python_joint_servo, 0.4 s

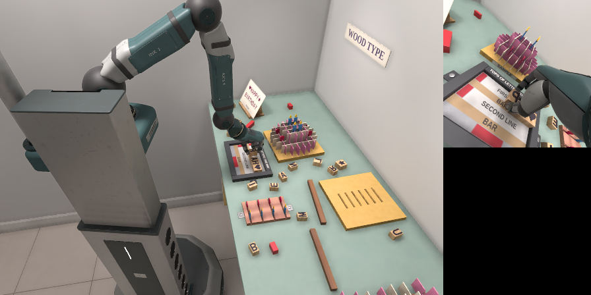R joints 68 56 124 -39 8, 249 -419 51, 8 0 -100, 27 -96 2, 15, tips 14 27 124, 15 68 125, 7 45 62. Torso joints 817. Base. Camera -608 -423 824, 74 11 -66, 11 -99 -5
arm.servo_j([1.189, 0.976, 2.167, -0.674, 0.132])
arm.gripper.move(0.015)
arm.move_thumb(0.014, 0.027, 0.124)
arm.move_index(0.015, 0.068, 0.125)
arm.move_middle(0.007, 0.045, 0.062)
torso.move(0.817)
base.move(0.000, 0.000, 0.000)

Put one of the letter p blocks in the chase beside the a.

arm.servo_j([1.193, 1.042, 2.127, -0.696, 0.125])
arm.gripper.move(0.000)
arm.move_thumb(0.017, 0.044, 0.119)
arm.move_index(0.018, 0.051, 0.120)
